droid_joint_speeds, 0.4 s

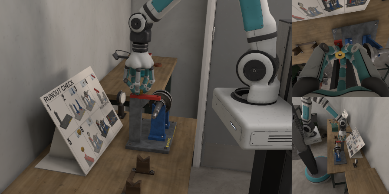R joints 31 9 124 0 47 139, 420 -217 233, 1 0 -100, -99 -17 -1, 22, tips 0 -18 146, 16 -5 145, 14 12 146, -4 21 146, -19 -9 146. Torso joints 699. Base. Camera 515 1033 657, -9 -94 -34, -100 9 3

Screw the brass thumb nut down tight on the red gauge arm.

[0.00, 0.01, -0.01, 0.01, 0.00, 0.39, 0.96, 0.000, 0.000, 0.000, 0.002, -0.006, 0.002, -0.002, 0.002, 0.001, 0.000, 0.000, 0.000, 0.000, 0.004, -0.002, 0.000, 0.000, 0.000, 0.000]
